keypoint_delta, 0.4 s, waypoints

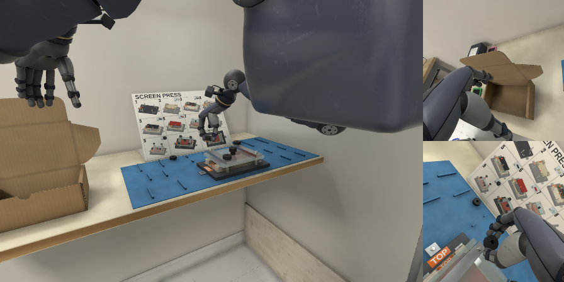R -15 194 747, 0 100 1, -75 -1 66, 22, tips 15 27 124, 24 63 126, 6 65 125, -10 42 56, -22 42 51. L -340 33 474, 0 100 0, 90 0 -44, 96, tips 15 12 123, 21 -106 124, 4 -106 125, -13 -107 122, -28 -104 102. Camera 301, -1 27 96, 100 3 0

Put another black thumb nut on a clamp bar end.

R502502496492500508513500489t501512497i499493498m500495498r500500500l501499501 L499500500
